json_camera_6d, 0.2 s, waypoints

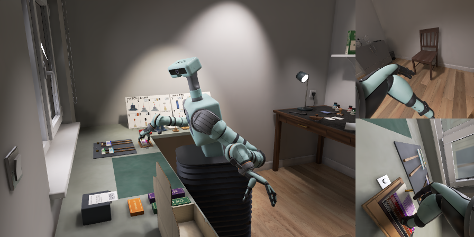R -250 164 1949, -13 78 61, -96 7 -29, 32, tips 12 9 104, 13 70 106, 5 36 59. L 296 303 967, -16 93 -33, -94 -4 34, 81, tips 13 10 103, 18 -89 104, 3 -90 105. Base. Camera 649, -2 -97 -24
{"right": {"position": [-0.250, 0.164, 1.949], "rotation": [0.266, 0.618, -0.740, -0.956, 0.069, -0.286], "gripper": 0.032, "thumb": [0.012, 0.009, 0.104], "index": [0.013, 0.070, 0.106], "middle": [0.005, 0.036, 0.059]}, "left": {"position": [0.296, 0.303, 0.967], "rotation": [-0.300, -0.362, -0.883, -0.941, -0.041, 0.336], "gripper": 0.081, "thumb": [0.013, 0.010, 0.103], "index": [0.018, -0.089, 0.104], "middle": [0.003, -0.090, 0.105]}, "base": [0.000, 0.000, 0.000]}

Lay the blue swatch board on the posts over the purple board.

{"right": {"position": [-0.250, 0.164, 1.949], "rotation": [0.266, 0.618, -0.740, -0.956, 0.070, -0.286], "gripper": 0.032, "thumb": [0.013, 0.009, 0.104], "index": [0.013, 0.071, 0.106], "middle": [0.005, 0.036, 0.062]}, "left": {"position": [0.296, 0.303, 0.967], "rotation": [-0.300, -0.362, -0.883, -0.941, -0.040, 0.336], "gripper": 0.081, "thumb": [0.013, 0.010, 0.103], "index": [0.018, -0.089, 0.104], "middle": [0.003, -0.089, 0.105]}, "base": [0.000, 0.000, 0.000]}
